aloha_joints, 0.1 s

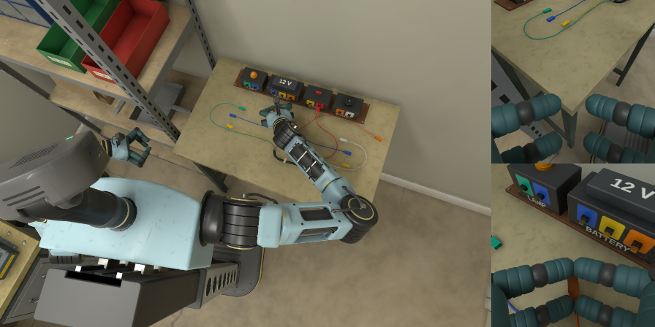R joints 14 68 -43 117 26 -32 132, 517 -249 43, 73 27 -63, 34 -94 0, 0, tips 19 -6 109, 19 7 109, -19 9 109, -19 -7 109. L joints -34 16 19 141 73 -81 31, 319 164 92, 34 -74 -57, -91 -42 0, 17, tips 19 17 109, 19 -17 109, -19 -17 109, -19 17 109. Torso joints 687. Base. Camera 17 -329 983, 29 16 -94, 13 -98 -13
[-0.597, 0.287, 0.333, 2.454, 1.282, -1.415, 0.536, 0.15, 0.019, 0.017, 0.109, 0.019, -0.017, 0.109, -0.019, -0.017, 0.109, -0.019, 0.017, 0.109, 0.245, 1.190, -0.744, 2.041, 0.453, -0.559, 2.301, 0.00, 0.019, -0.006, 0.109, 0.019, 0.007, 0.109, -0.019, 0.009, 0.109, -0.019, -0.007, 0.109, 0.687, 0.000, 0.000, 0.000]

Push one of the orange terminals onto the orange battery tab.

[-0.597, 0.287, 0.333, 2.454, 1.281, -1.415, 0.535, 0.16, 0.019, 0.017, 0.109, 0.019, -0.017, 0.109, -0.019, -0.017, 0.109, -0.019, 0.017, 0.109, 0.129, 1.016, -0.617, 2.099, 0.108, -0.914, 2.625, 0.00, 0.019, -0.005, 0.108, 0.019, 0.005, 0.108, -0.019, 0.006, 0.108, -0.019, -0.005, 0.108, 0.687, 0.000, 0.000, 0.000]
